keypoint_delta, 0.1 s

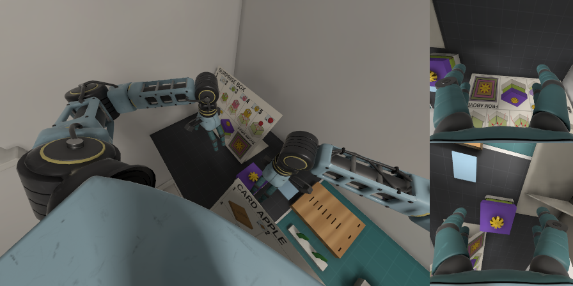R 184 496 157, 0 100 1, -69 0 -73, 112, tips 18 -65 131, 19 66 131, -19 66 131, -19 -68 130. L -23 475 342, 0 100 0, -63 0 78, 112, tips 19 66 131, 19 -66 131, -19 -66 131, -19 66 131. Base. Camera 666, 0 84 54, 100 0 0

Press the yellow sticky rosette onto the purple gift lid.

R531470491500501498500500498t500500500i500501500m500500500r500502501 L501500500499500500499500500t500500500i500500500m500500500r500500500 B500500500
